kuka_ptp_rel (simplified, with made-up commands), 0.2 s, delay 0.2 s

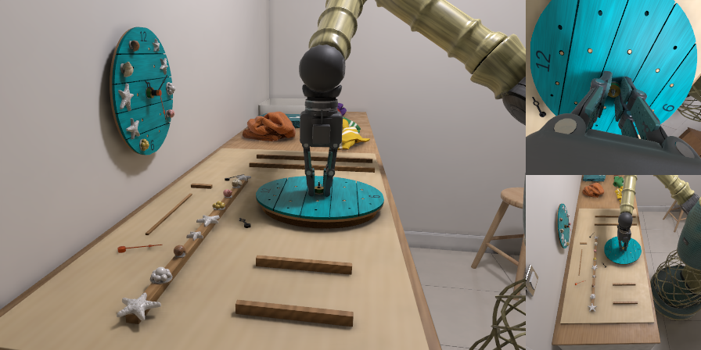R joints 134 32 46 121 -63 -60 -14, 610 -97 58, 0 1 -100, -99 16 0, 17. Torso joints 471. Base. Camera 775 708 317, -6 -96 -28, -100 6 -1

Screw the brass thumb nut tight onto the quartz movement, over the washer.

PTP_REL {A1 2.68, A2 -2.69, A3 -3.50, A4 0.06, A5 3.04, A6 3.09, A7 20.71}
GRIP(15.0)
